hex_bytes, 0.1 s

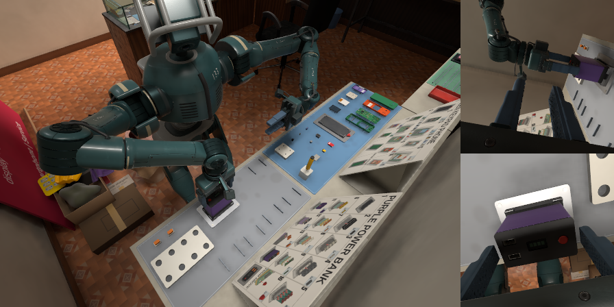R -43 670 354, -1 100 0, -75 0 -66, 96. L 131 564 541, -75 0 -67, 0 100 0, 30. Base. Camera 778, 0 79 61, 100 0 0

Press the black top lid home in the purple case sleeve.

8008007E6800800800107800800800800800800BAB800800800
